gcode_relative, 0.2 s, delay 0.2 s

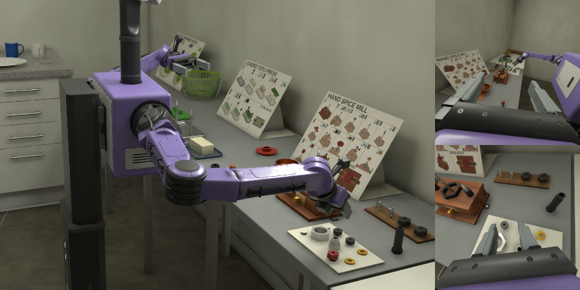R 517 -475 104, 63 35 -70, 48 -88 0, 43. L 370 322 344, 31 -95 -7, -95 -30 -7, 94. Base. Camera -345 -1723 784, 35 88 -32, 93 -36 3

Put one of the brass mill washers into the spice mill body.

T1 G91 G1 X6.3 Y-16.0 Z-11.0 A0.2 B-0.6 C-4.4 S43.3
